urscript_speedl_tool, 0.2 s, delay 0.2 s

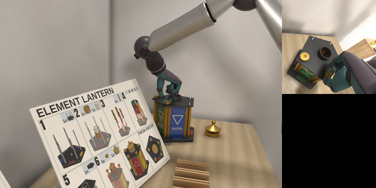R 109 290 986, 0 100 0, 88 0 47, 8, tips 14 31 124, 17 63 125, 7 45 63, -10 43 56, -22 42 51. Base. Camera 1255, 1 26 97, 100 -3 0

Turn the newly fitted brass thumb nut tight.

speedl(in_tool([0.006, -0.003, 0.000, 0.00, 0.00, 0.00]), a=5)
rq_move(255)
set_thumb([-0.040, -0.161, 0.065])
set_index([-0.020, 0.150, 0.065])
set_middle([0.000, 0.000, 0.000])
set_ring([0.000, 0.000, 0.000])
set_little([0.000, 0.000, 0.000])
set_base([0.000, 0.000, 0.00])
